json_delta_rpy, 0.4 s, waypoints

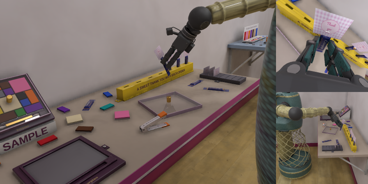R 739 -13 141, 56 27 -78, 62 -77 18, 26. Base. Camera -159 508 388, 87 -35 -35, -40 -92 -5

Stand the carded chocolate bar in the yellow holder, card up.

{"arm": {"position": {"x": 91.9, "y": -30.0, "z": -6.4}, "rotation": {"roll": 20.9, "pitch": -10.1, "yaw": -15.8}, "grip": 0.21}}
